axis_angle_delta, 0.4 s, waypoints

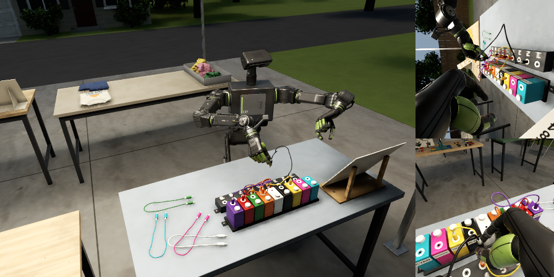R 676 -30 190, 20 60 -78, 94 -34 -1, 1, tips 15 36 124, 16 60 125, 7 44 64, -10 43 57, -22 42 51. L 631 243 277, 71 -9 -70, 13 99 0, 13, tips 15 -27 124, 15 -67 125, 6 -44 74, -10 -40 66, -22 -39 60. Base. Camera 1755 -350 935, -87 3 -49, 5 100 -4

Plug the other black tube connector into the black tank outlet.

right position: 6.9 1.7 -0.3; rotation: 0.52 -0.23 -0.82 6.1; gripper: 0.0; thumb: 0.2 1.1 -0.3; index: 0.2 -1.0 -0.3; middle: -0.1 0.1 -0.1; ring: 0.0 0.0 -0.1; little: 0.0 0.0 0.0
left position: 0.0 0.0 0.0; rotation: -0.01 -0.99 -0.14 0.2; gripper: 1.4; thumb: 0.0 0.0 0.0; index: 0.0 0.0 0.0; middle: 0.0 0.0 0.0; ring: 0.0 0.0 0.0; little: 0.0 0.0 -0.1
base: 0.0 0.0 0.0
